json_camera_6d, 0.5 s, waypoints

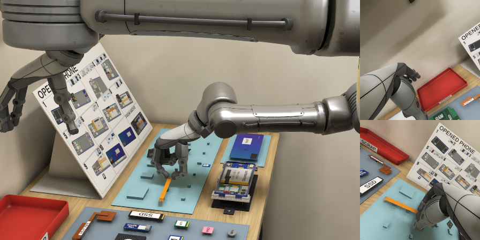R -23 139 1469, -4 94 35, -95 -15 28, 0, tips 18 40 123, 19 61 124, 7 47 75, -11 44 66. L -248 6 1078, 2 92 39, 97 7 -22, 104, tips 9 10 133, 25 -112 135, 6 -113 135, -11 -113 131. Base. Camera 736, -2 -92 -39
{"right": {"position": [-0.023, 0.139, 1.469], "rotation": [-0.317, 0.323, -0.892, -0.948, -0.146, 0.285], "gripper": 0.000, "thumb": [0.018, 0.040, 0.123], "index": [0.019, 0.061, 0.124], "middle": [0.007, 0.047, 0.075], "ring": [-0.011, 0.044, 0.066]}, "left": {"position": [-0.248, 0.006, 1.078], "rotation": [0.230, -0.387, 0.893, 0.973, 0.069, -0.220], "gripper": 0.104, "thumb": [0.009, 0.010, 0.133], "index": [0.025, -0.112, 0.135], "middle": [0.006, -0.113, 0.135], "ring": [-0.011, -0.113, 0.131]}, "base": [0.000, 0.000, 0.000]}

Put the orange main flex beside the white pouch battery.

{"right": {"position": [-0.009, 0.123, 1.464], "rotation": [-0.318, 0.322, -0.892, -0.947, -0.144, 0.285], "gripper": 0.000, "thumb": [0.018, 0.044, 0.121], "index": [0.019, 0.057, 0.122], "middle": [0.007, 0.047, 0.074], "ring": [-0.011, 0.045, 0.066]}, "left": {"position": [-0.248, 0.006, 1.078], "rotation": [0.230, -0.388, 0.893, 0.973, 0.070, -0.220], "gripper": 0.104, "thumb": [0.009, 0.010, 0.133], "index": [0.025, -0.112, 0.135], "middle": [0.006, -0.113, 0.135], "ring": [-0.011, -0.113, 0.131]}, "base": [0.001, 0.000, 0.001]}
